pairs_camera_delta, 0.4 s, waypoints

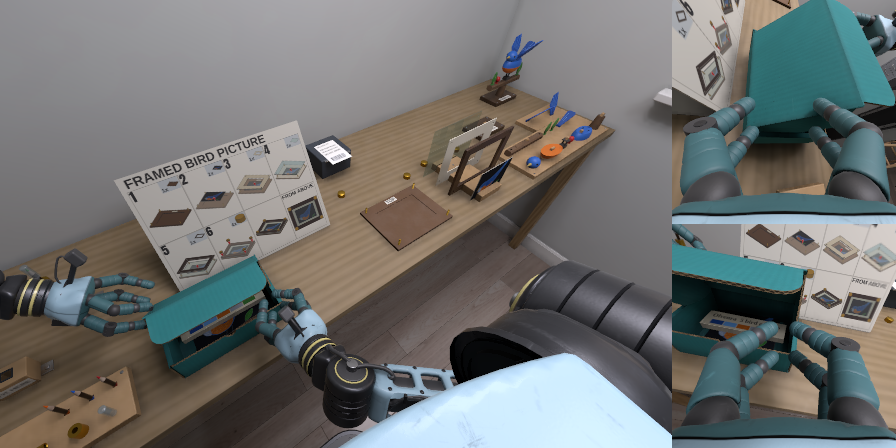R -116 156 566, -60 -31 74, 73 -59 34, 11, tips 19 -14 130, 19 14 130, -19 13 130, -19 -14 130. L -367 151 563, 80 22 55, 47 35 -81, 59, tips 19 38 130, 19 -38 131, -19 -38 131, -19 38 131. Base. Head -34 49. Camera 658, 0 -66 -75

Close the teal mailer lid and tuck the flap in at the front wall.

R: position x=-54 y=+15 z=-67 rotation rx=+0.0 ry=+4.3 rz=-21.1 grip=-11 thumb thumb_x=+0 thumb_y=+5 thumb_z=-2 index index_x=+0 index_y=-9 index_z=-3 middle middle_x=+0 middle_y=-9 middle_z=-3 ring ring_x=+0 ring_y=+8 ring_z=-3 | L: position x=+3 y=+19 z=+15 rotation rx=-0.6 ry=+0.2 rz=-0.1 grip=+1 thumb thumb_x=+0 thumb_y=+0 thumb_z=+1 index index_x=+0 index_y=+0 index_z=+0 middle middle_x=+0 middle_y=+0 middle_z=+0 ring ring_x=+0 ring_y=+0 ring_z=+0
